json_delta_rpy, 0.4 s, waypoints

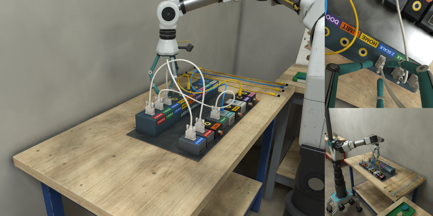R 576 -197 126, 0 0 -100, 0 100 0, 41, tips 0 -22 200, 19 15 200, -27 19 202. Base. Camera -16 684 532, 52 -75 -41, -82 -57 0

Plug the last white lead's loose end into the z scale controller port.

{"arm": {"position": {"x": -0.9, "y": 0.4, "z": 6.4}, "rotation": {"roll": -0.2, "pitch": 0.0, "yaw": 0.1}, "grip": 0.20, "thumb": {"thumb_x": 0.0, "thumb_y": -0.1, "thumb_z": 0.0}, "index": {"index_x": 2.5, "index_y": -1.7, "index_z": -0.3}, "middle": {"middle_x": 7.3, "middle_y": -8.1, "middle_z": -1.5}}}
